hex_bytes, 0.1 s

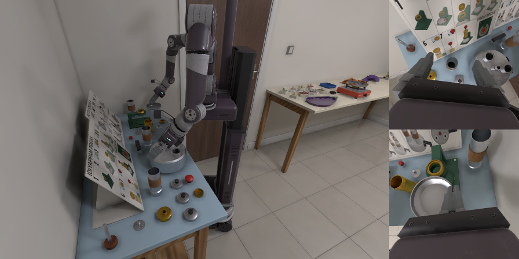R -319 558 1326, -62 71 -32, -45 1 89, 2. L -138 436 576, -64 76 11, 20 4 98, 94. Base. Camera 690, 1 52 86, 100 -2 0

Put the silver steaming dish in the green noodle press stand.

7A88038587F97FC7E6FFF800800800800800800000800800800
